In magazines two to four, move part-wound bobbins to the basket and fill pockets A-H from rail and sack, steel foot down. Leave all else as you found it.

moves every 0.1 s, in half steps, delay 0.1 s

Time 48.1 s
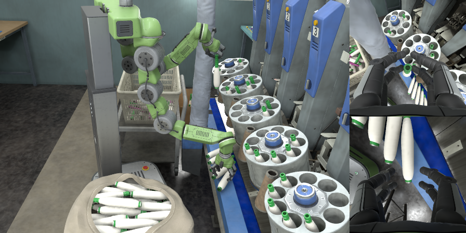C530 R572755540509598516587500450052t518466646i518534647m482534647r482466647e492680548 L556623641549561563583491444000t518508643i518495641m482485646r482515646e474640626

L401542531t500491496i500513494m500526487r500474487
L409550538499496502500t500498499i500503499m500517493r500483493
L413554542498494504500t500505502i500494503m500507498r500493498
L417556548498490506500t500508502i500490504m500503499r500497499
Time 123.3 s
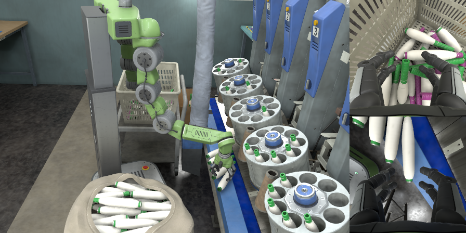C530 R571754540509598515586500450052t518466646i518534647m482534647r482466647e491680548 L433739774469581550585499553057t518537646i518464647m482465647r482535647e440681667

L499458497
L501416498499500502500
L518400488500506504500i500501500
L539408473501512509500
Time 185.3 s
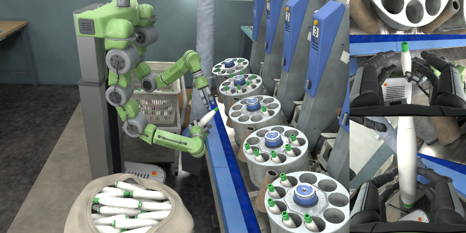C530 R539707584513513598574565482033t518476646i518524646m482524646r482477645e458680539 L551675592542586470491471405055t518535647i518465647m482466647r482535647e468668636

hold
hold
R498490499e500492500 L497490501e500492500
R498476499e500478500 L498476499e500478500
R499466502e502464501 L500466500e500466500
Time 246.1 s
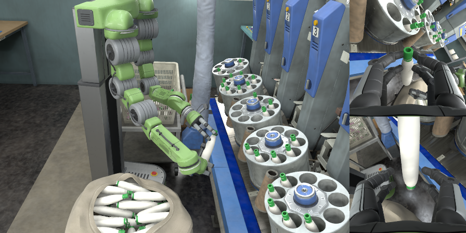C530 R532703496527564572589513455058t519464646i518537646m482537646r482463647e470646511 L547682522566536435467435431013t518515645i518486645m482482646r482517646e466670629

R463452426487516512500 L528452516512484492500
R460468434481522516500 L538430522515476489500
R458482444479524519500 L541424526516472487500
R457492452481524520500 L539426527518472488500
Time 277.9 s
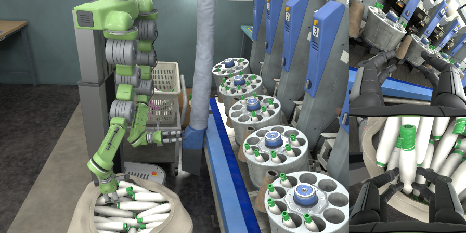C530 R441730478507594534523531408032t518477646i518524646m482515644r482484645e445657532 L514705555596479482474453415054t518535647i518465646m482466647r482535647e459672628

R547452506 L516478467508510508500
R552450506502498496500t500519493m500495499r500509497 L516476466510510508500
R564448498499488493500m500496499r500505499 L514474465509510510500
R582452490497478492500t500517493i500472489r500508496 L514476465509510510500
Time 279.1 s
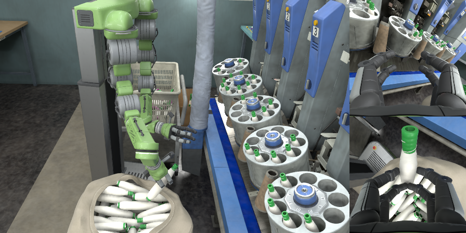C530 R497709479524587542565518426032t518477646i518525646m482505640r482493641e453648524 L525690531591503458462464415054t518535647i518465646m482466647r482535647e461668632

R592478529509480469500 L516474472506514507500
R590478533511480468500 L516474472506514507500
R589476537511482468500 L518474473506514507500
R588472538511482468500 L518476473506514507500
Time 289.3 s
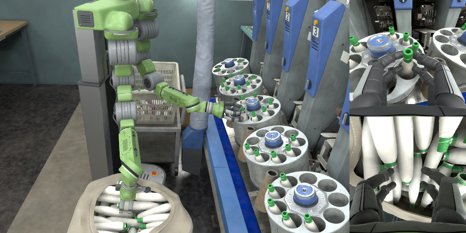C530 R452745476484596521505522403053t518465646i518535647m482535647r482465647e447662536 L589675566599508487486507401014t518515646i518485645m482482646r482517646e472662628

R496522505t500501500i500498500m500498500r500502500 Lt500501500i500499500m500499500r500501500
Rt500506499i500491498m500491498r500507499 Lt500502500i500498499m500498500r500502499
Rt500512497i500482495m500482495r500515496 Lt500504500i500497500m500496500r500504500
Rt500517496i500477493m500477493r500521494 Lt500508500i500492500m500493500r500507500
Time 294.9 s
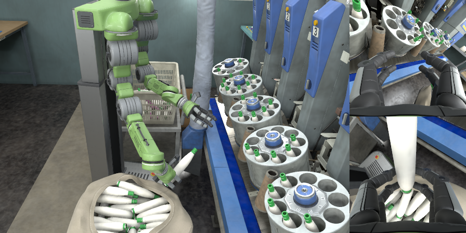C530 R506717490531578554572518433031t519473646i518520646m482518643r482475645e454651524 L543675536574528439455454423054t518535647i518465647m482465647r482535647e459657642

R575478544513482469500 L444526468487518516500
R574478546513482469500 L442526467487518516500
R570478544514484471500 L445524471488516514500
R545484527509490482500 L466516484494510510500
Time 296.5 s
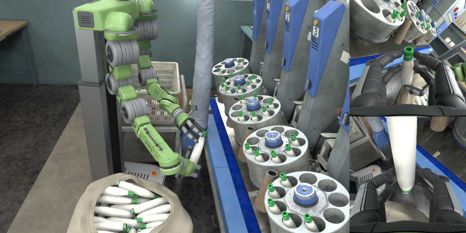C530 R525711501539563567584505446031t519472646i518520646m482518643r482475645e460651521 L534682518561530427447447434018t518517645i518483645m482480646r482520646e463658633

hold
Rt500512497i500481492m500484493r500518494 Lt500496499m500511497r500490497
Rt500504499i500493498m500494498r500506498 Lt500496498i500505498m500512496r500489496
Rt500499500i500501500m500501500r500499500 Lt500495498i500507498m500514496r500487496
Rt500499500i500501500r500499500 Lt500494498i500508498m500515495r500486496
Rt500499500i500502500m500502500r500499500 Lt500493497i500509497m500516494r500485495
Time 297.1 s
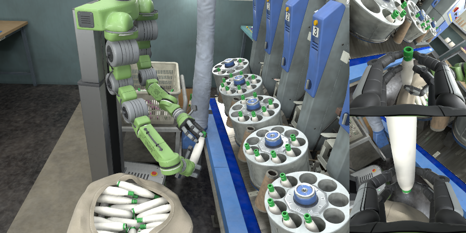C530 R525712501540563567584505446035t519470646i518522647m482520644r482473646e460651521 L534682517561530427447447434015t518516646i518485645m482481646r482519646e463658633

Rt500498500i500502500m500502500r500498500 Lt500492497i500510496m500517494r500484494
Rt500494500i500507500m500508501r500494500 Lt500491497i500511496m500518493r500483494
Rt500491500i500515500m500517502r500491501 Lt500491496i500512495m500520492r500481493
Rt500494500i500513500 Lt500490495i500513494m500521491r500480492
Rt500498501m500510502 Lt500489496i500515494m500522491r500479492
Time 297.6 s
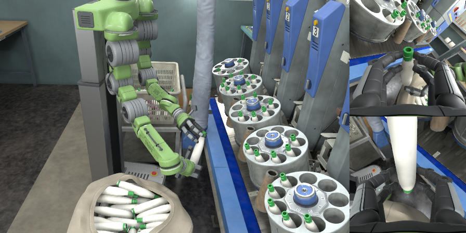C530 R525712501540563567584505446052t519463646i518531647m482530645r482467646e460651521 L534682517561530427447447434014t518515645i518485645m482481646r482518646e463658633

Lt500489495i500516493m500524490r500478491
Rt500501500r500499500
hold
hold
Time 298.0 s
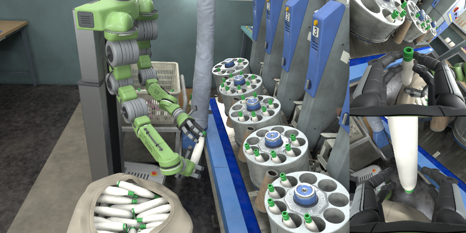C530 R525712501540563567584505446057t519463646i518537647m482537647r482464647e460651521 L534682517561530427447447434013t519515645i518486644m482482646r482518646e463658633

R497494497
R482470471
R463448444497502503500e497480477 L501494507501498498500e500498500
R450446427491510511500e491476479 L513468531502492490500e493500517
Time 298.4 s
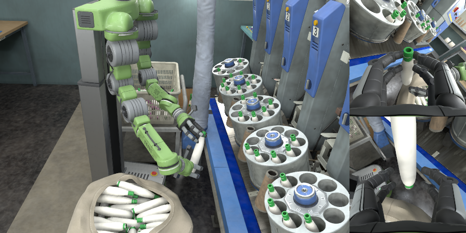C530 R521706494540564566583505445057t519463646i518537647m482537647r482464647e459648518 L534682518562530427447447434013t519515645i518486644m482482646r482518646e463658633

R444458427485516520500e489472485 L527440556504484480500e487500527
R439474432484520524500e489480491 L532428569507478477500e486496529
R440488436483520525500 L532426574507476477500e487496525
R441498443485522526500 L530426573509476478500
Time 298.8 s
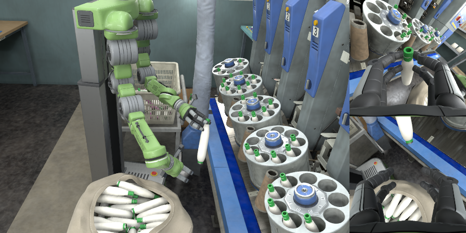C530 R508700478537576553573511433057t519463646i518537647m482537647r482464647e456644516 L541667532575522438449459424013t519515645i518486644m482482646r482518646e460657640

R442502448485522526500 L529426572508474480500
R441506454484524524500 L527424572508474482500
R443504459484524524500 L526426573509474482500
R447504465484524524500 L524428577509472484500
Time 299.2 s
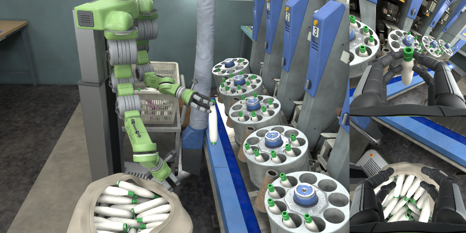C530 R495702467530588538557515420057t519463646i518537647m482537647r482464647e454644517 L548651547587515454459471413013t519514645i518486644m482482646r482518646e458655644

R448504468485526522500 L524428579508472486500
R451504471485526522500 L524428579510472487500
R454504475485526522500 L524430579511472489500
R458502481485528520500 L527434582512472492500e499490497
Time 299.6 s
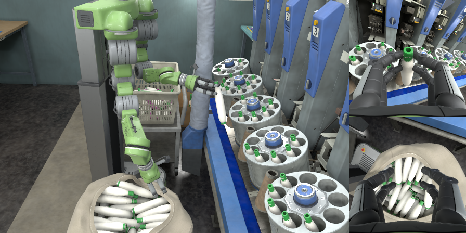C530 R484703460521595523538514408057t519463646i518537647m482537647r482464647e452646520 L553636565596509473475481405013t519514645i518486644m482482646r482518646e457652646

R464496487486528518500e497504514 L528440585514472493500e501500492
R470490499485526520500 L535452588514472493500
R474484511483526521500 L541464588515472495500
R482476527483526521500 L548484593518474499500
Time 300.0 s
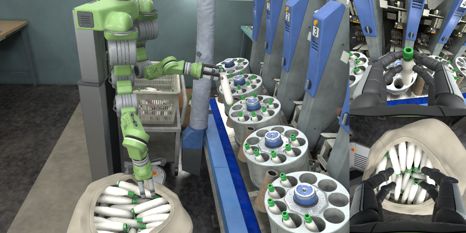C530 R477702458509599509516507402057t519463646i518537647m482537647r482464647e450647527 L561626584600507493494492401013t519514645i518486644m482482646r482518646e456651645

R491472537483522519500 L548502589516480502500
R496480526490512513500 L529504555510488502500
L508500518
R500500500500500500500
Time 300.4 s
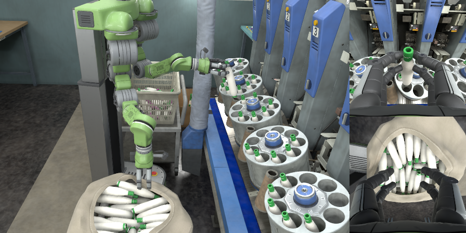C530 R475697463500600500505500400057t519463646i518537647m482537647r482464647e449646534 L568626596600508503503500400013t519514645i518486644m482482646r482518646e456650644

R500502500
hold
hold
hold
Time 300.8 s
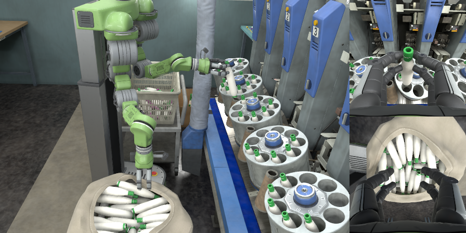C530 R476698463500600500505500400057t519463646i518537647m482537647r482464647e449646534 L568626596600508504504500400013t519514645i518486644m482482646r482518646e456650644

R498500504
hold
hold
hold
R475508487489494500500 L512536503
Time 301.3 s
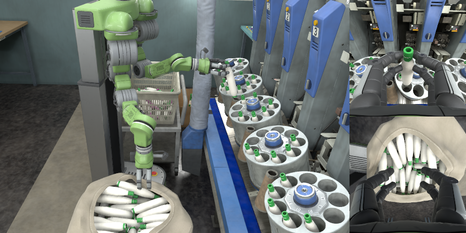C530 R476698463500600500505500400057t519463646i518537647m482537647r482464647e449646535 L568626596600508504504500400013t519514645i518486644m482482646r482518646e456650644

R452518474477488499500 L527572503501500498500m500524489r500477490
R449528466470484499500 L529578503
R457536463470484500500 L524572504
R466550458470484500500 L525576502
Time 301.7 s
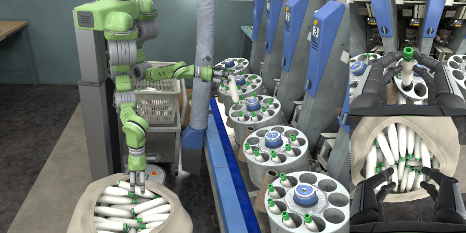C530 R467703457502599484514484402057t519463646i518537647m482537647r482464647e446654541 L574640596600507504504500400013t519514645i518486644m482482646r482518646e456655644

R473562454470484499500 L528580501
R481570451472486499500 L529584503
R488574452472486499500 L529584503
R495574455474486500500 L527580503
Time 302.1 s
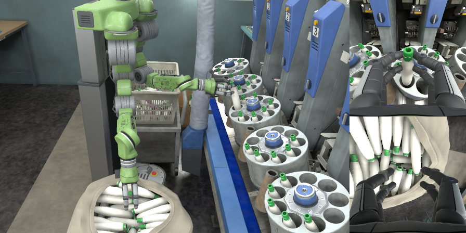C530 R462717446505593465525464410057t519463646i518537647m482537647r482464647e446661544 L580658596600507504504500400013t519514645i518486644m482482646r482518646e458660641

R500570459478488500500 L525572502
R501562466483492499500 L521560502
R503548473487496499500 L514544502
R502526486 L508524501
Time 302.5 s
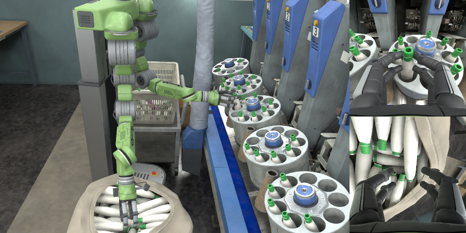C530 R462732437508588453531453418057t519463646i518537647m482537647r482464647e446666542 L586673596600507504504500400013t519514645i518486644m482482646r482518646e461664639

L501506503
R499500502498498499500
hold
hold
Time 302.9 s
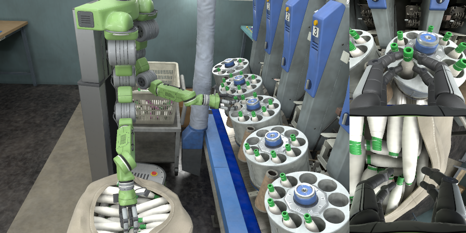C530 R462734436509587451532451419057t519463646i518537647m482537647r482464647e446666542 L586675596600507504504500400013t519514645i518486644m482482646r482518646e461664639

hold
hold
hold
R500498500
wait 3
R508532482486508497500t500505500i500495500m500495500r500505500 Lt500495498i500508497m500513495r500488496
R513562464473512493500 Lt500501500i500501500m500501500r500499500
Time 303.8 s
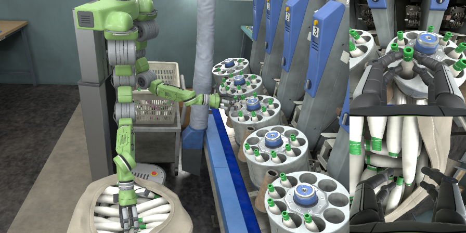C530 R462734435509586449531449420057t519463646i518537647m482537647r482464647e446667541 L586675596600508504504500400013t519515645i518486644m482482646r482518646e461664639

R510554465471510492500t500505500i500495500m500495500r500505500 Li500499500m500499500r500501500
R506534474477508493500t500501500i500499500m500499500r500502500 Lt500501500i500498500m500498500r500501500
R501518487487506495500t500505499i500491498m500491498r500509498 Lt500501500i500498500m500498500r500502500
Rt500508499i500488498m500488498r500512498 Lt500502500i500498500m500498500r500502500
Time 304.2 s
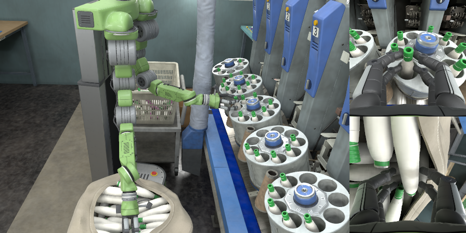C530 R464745428509575434523434428048t519468646i518532647m482532647r482468647e446670540 L586675596600508504504500400018t519517645i518483645m482479647r482520647e461664639

Rt500508498i500488497m500487497r500512497 Lt500507501i500493501m500495500r500506500
R499498502t500498501i500503501m500502501r500497501 Lt500507501i500493501r500505500
Ri500507501m500504501r500495501 Lt500506501i500493501
Rt500504500i500493499m500493499r500507499 Lt500503500
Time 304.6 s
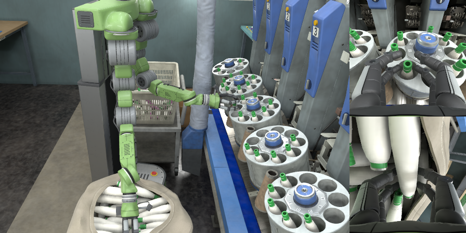C530 R464745428509574434522434428036t519473646i518525646m482527646r482474645e446670540 L586675596600507504504500400030t519523646i518478646m482475647r482525647e461664639

Rt500514496i500480494m500480494r500519495 Lt500502500
Rt500520494i500472490m500472490r500527491
hold
Rt500514495i500478492m500476491
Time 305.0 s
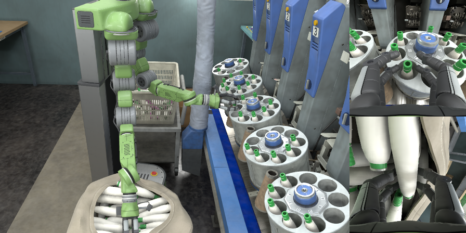C530 R464745428509574434522434428028t519477645i518521645m482524646r482476645e446670540 L586675596600507504504500400035t519526646i518475646m482474647r482526647e461664639

Rr500524491
hold
hold
R494476500494500515500 L491480501t500503500i500496500m500497500r500503500
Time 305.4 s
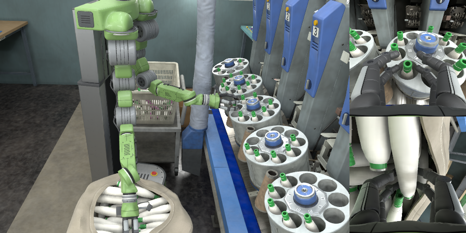C530 R464745428508574434522434428027t519477645i518521645m482524645r482476645e446670540 L586675596600507504504500400035t519526646i518475646m482474647r482526647e461664639

R488452497489500528500 L485460500t500509500i500491500m500491500r500508500
R484438496487500531500 L480452501498502499500i500491500r500508500
R483436495487500531500e499496508 L476450496494504498500e485496511
R481438494488500530500 L471452486492506499500r500503500
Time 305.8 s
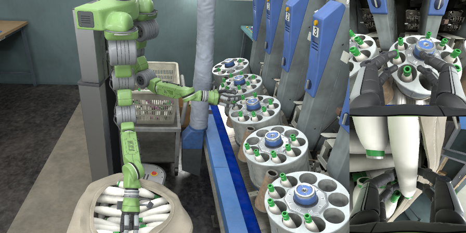C530 R461735427494570428535434433027t519477645i518521645m482524645r482476645e446669543 L583667596600507503503499400051t519534646i518467646m482467647r482533647e458662641

R482440492490500524500 L467460476490510498500
R474444489494500515500 L464470466488514497500
R466450488499500508500 L464482461487514499500
R464446487506498502500 L464492457487514499500
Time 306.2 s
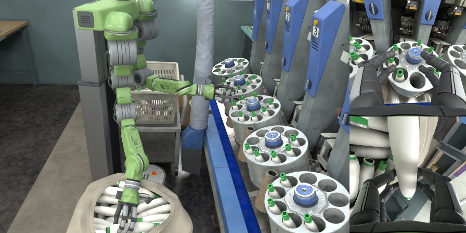C530 R456723425484564425545437437027t519477645i518521645m482524645r482476645e445668545 L576659589600506494494491401053t519535646i518466646m482465647r482534647e455661644

R471446492512498498500 L465500453487516501500
R497454503520494498500 L466508451488516504500
R524468516528488494500 L467512454490516504500
R543480526532484491500 L469516455490516502500
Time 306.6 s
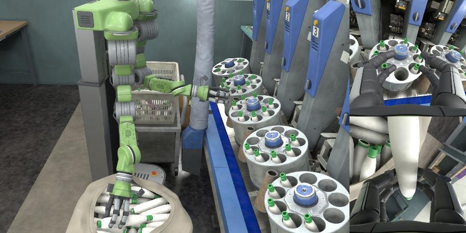C530 R453713424488572432547444432027t519477645i518521645m482523645r482476645e446664542 L568660578598507482484482403053t519535646i518466646m482465647r482534647e454662646

R555492534532482491500 L470516453490514504500
R562500539532482491500 L470518453490514504500
R565504542530482491500 L471520455491514505500
R566504545531482489500 L471518455491514507500
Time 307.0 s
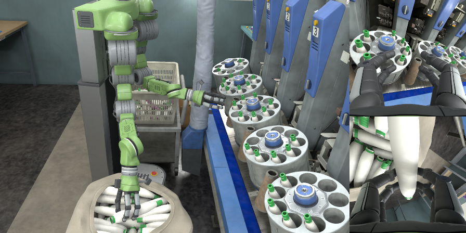C530 R465712432501586450553457427027t519477645i518521645m482524645r482476645e447661538 L561664568595508471474474407053t519535646i518466646m482465647r482534647e455663647

R567506547531480489500 L470518453491514507500
R569506548529480488500 L470520453491514505500
R567508547529480488500 L471520455491512505500
R566508549531480489500 L471520455492512508500
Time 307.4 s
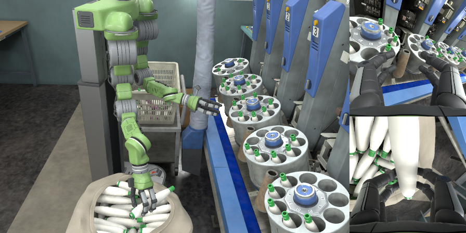C530 R481713443514594470561468428027t519477645i518521645m482524645r482476645e449658534 L555669557592510462467467412053t519535646i518466646m482465647r482534647e456664646

R566506551531480487500 L469520455492512508500
R565506553529480486500 L469518455492512508500
R566504555529480488500 L469520455492512508500
R567502558531480489500 L469520455492512508500
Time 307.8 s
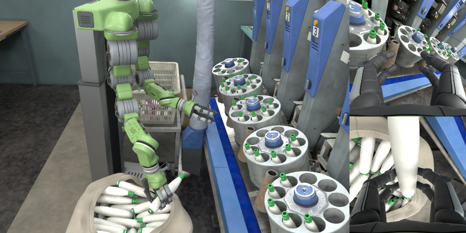C530 R495715454525597494570478432027t519477645i518521645m482524645r482476645e451656529 L548673546587513453462459417053t519535646i518466646m482465647r482534647e458665644

R566502560531480489500 L469518455492512508500
R564502561529480488500 L468518457492512508500
R563500563529480488500 L468518457492510508500
R564498565531480489500 L467516454492510508500
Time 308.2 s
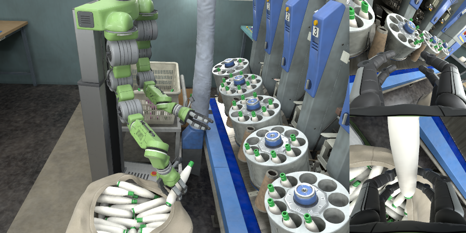C530 R510715467532593518578485440027t519477645i518521645m482524646r482476645e456653524 L541678536583515446458452423053t519535646i518466646m482465647r482534647e460666641

R564496565531480489500 L466518456494512508500
R562496565531480489500 L466518456494512508500
R559494566529482488500 L468516457494510508500
R561494568529482488500 L466518456494510508500
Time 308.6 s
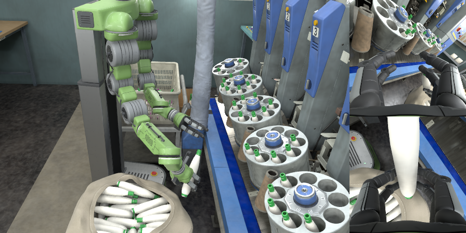C530 R524714481534584543586490450027t519477645i518521645m482524646r482476645e462651518 L534682525577517439455446429053t519535646i518466646m482465647r482534647e461667636

R556494564528482490500 L469516459495510507500
R535494540520488493500 L479508476496506505500
hold
hold
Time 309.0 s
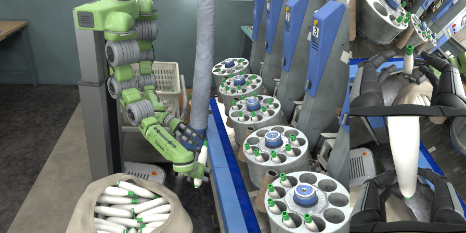C530 R534713492534573559590492458027t519477645i518521645m482524646r482476645e467650515 L528685518573518434454442433053t519535646i518466646m482465647r482534647e462668633

R498498504 L498498504
L503500499t500498500i500502500m500503500r500497500
L518506483501500498500t500492500i500508500m500508500r500491500
L532510465502500496500t500488500i500511500m500512500r500488500
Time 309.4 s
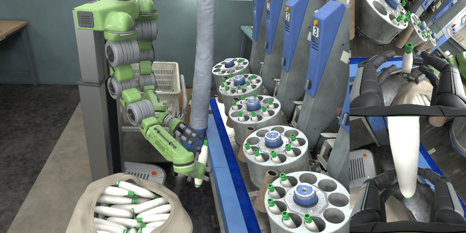C530 R534713492534573559590492458027t519477645i518521645m482524646r482476645e467650515 L529685517573518434454442433052t519534646i518466646m482466647r482533647e463668631

L538510460502500494500t500488500i500511500m500512500r500488500
L535510462t500488500i500511500m500512500r500488500
L520506478503500499500t500490500i500511500m500511500r500493500
Lt500495500i500504500m500505500r500494500
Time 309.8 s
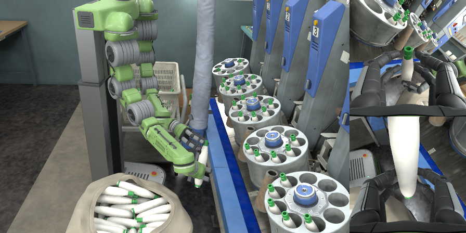C530 R534713492534573559590493457027t519478645i518521645m482523646r482476645e467650515 L537688508574517435452444432024t519519646i518479646m482480647r482520647e466667622

Lt500499500i500504500m500499499r500499499
Lt500497499i500503499m500507498r500494498
L499500502t500490496i500512495m500517494r500485494
Lt500485493i500520491m500525490r500477490
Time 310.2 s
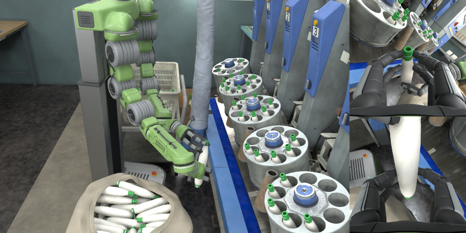C530 R534713492534573559590493457027t519478645i518521645m482524646r482476645e467650515 L537688508574518435452445431014t519515646i518485645m482481647r482518646e466667622

Rt500510497i500483494m500482494r500519494 Lt500484493i500520491m500526489r500476490
Rt500503499i500494498m500494498r500507498
Rt500499500i500501500m500501500r500499500
Rt500499500i500501500m500501500
Rt500498500i500501500m500501500r500498500
Rt500498500i500501500m500501500r500498500
Rt500494500i500507500m500505500r500494500
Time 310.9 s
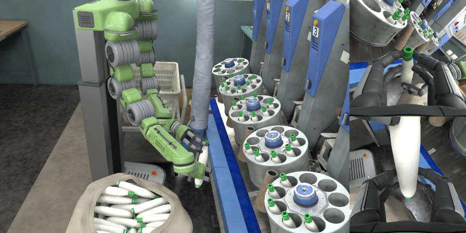C530 R534713492534573559590492457033t519475645i518524645m482527646r482474645e467650515 L537688508573518435452445431013t519514646i518485645m482482646r482517646e466667622

Rt500490501i500514501m500511501r500490501
Rt500490501m500512500
Ri500508501m500507501r500494501
Rm500502500
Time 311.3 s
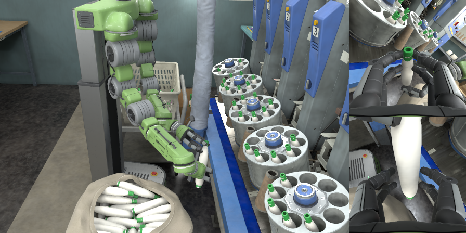C530 R534713492534573559590492457056t519465646i518537646m482538646r482465646e467650515 L537688508574518435452445431013t519514646i518485645m482482646r482517646e466667622

hold
Rt500499500r500499500
hold
R494494498
R484468476
R470442453497504503500e494488482 L500494506e500498500
R456440439492512510500 L508470527502492494500
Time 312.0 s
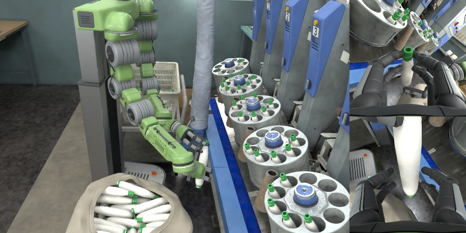C530 R532708488534573559590492457058t519463646i518537647m482537647r482463647e466648513 L537688508574518435452445431013t519514646i518485645m482482646r482517646e466667622

R448454437489520515500 L516446550507484488500
R443472440488524519500 L519434560510482487500
R440488445488526519500 L520432562509482489500
R441498450488526519500 L521432560509482489500
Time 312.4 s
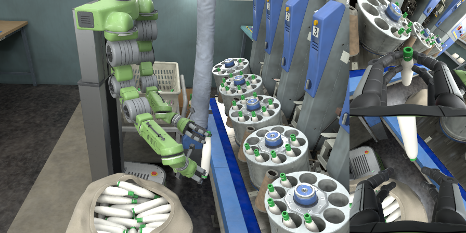C530 R520700474534581547583499444058t519463646i518537647m482537647r482463647e461644512 L541677519581515444456453424013t519514646i518485645m482482646r482517646e465665628

R440504456490526520500 L521432560511482489500
R441506460490526520500 L521432560511480489500
R440508467490528520500 L520432562511480489500
R441506469490528520500 L518432561510482491500
